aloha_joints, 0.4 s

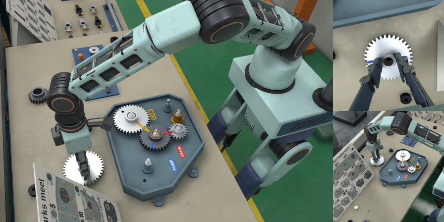R joints -23 55 -30 82 31 52 -20, 609 40 39, -1 0 -100, -7 100 0, 33. Torso joints 405. Base. Camera 605 551 828, -27 -60 -75, -94 34 7
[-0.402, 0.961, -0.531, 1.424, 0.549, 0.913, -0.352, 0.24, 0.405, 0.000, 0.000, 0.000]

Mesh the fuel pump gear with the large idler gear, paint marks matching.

[-0.420, 0.868, -0.561, 1.419, 0.499, 1.004, -0.323, 0.15, 0.405, 0.000, 0.000, 0.000]
